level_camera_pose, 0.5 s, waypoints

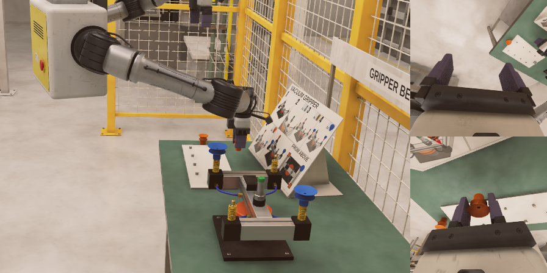R 164 678 1825, 0 100 1, 12 0 -99, 36. L -1 311 2216, 0 100 0, 45 0 -89, 94. Camera 740, 2 34 94, 100 -6 0
R541670706500600501512500401036 L500578804500600500545500411094

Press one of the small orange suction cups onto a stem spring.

R537650663500600500511500401000
